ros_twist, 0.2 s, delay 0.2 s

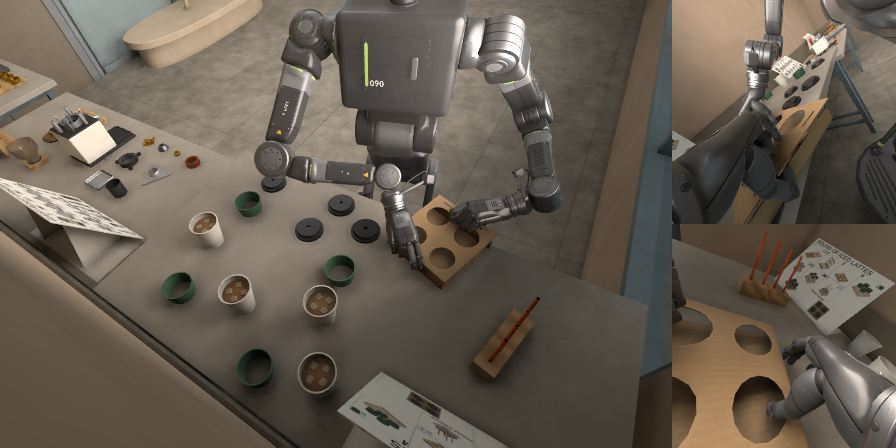R 324 116 25, 11 20 -97, 90 39 19, 69, tips 14 5 125, 25 90 125, 6 89 125, -10 40 66, -22 39 59. L 202 235 31, 12 -42 -90, -25 86 -44, 28, tips 16 -17 107, 16 -77 108, 6 -43 74, -10 -41 66, -21 -39 60. Base. Camera 880 139 847, -58 -24 -78, -29 95 -9

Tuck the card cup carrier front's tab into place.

right_twist: {linear: {x: 0.001, y: -0.004, z: 0.002}, angular: {x: 0.00, y: -0.02, z: -0.04}}
right_gripper: {position: 0.076}
right_thumb: {thumb_x: 0.000, thumb_y: 0.000, thumb_z: 0.000}
right_index: {index_x: 0.000, index_y: 0.000, index_z: 0.000}
right_middle: {middle_x: 0.000, middle_y: 0.000, middle_z: 0.000}
right_ring: {ring_x: 0.000, ring_y: 0.000, ring_z: 0.000}
right_little: {little_x: 0.000, little_y: 0.000, little_z: 0.000}
left_twist: {linear: {x: 0.000, y: 0.000, z: 0.000}, angular: {x: 0.00, y: 0.00, z: 0.00}}
left_gripper: {position: 0.028}
left_thumb: {thumb_x: 0.000, thumb_y: 0.000, thumb_z: 0.000}
left_index: {index_x: 0.000, index_y: 0.000, index_z: 0.000}
left_middle: {middle_x: 0.000, middle_y: 0.000, middle_z: 0.000}
left_ring: {ring_x: 0.000, ring_y: 0.000, ring_z: 0.000}
left_little: {little_x: 0.000, little_y: 0.000, little_z: 0.000}
cmd_vel: {linear: {x: 0.000, y: 0.000}, angular: {z: 0.00}}
